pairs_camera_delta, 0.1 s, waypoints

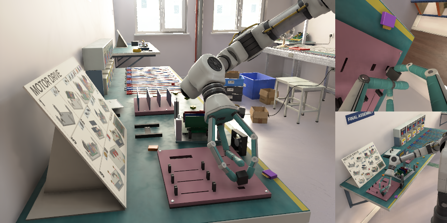R 161 143 587, 18 87 -46, 1 -47 -88, 31, tips 0 33 176, 15 5 199, -15 5 199. Base. Camera 361, -1 -95 -32

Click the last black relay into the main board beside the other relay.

position x=+0 y=+4 z=-3 rotation rx=+0.0 ry=-0.5 rz=+1.4 grip=-15 thumb thumb_x=+0 thumb_y=+1 thumb_z=+0 index index_x=-11 index_y=-1 index_z=-3 middle middle_x=+11 middle_y=-1 middle_z=-3 | base forward=+0 left=+0 turn_left=+0.0
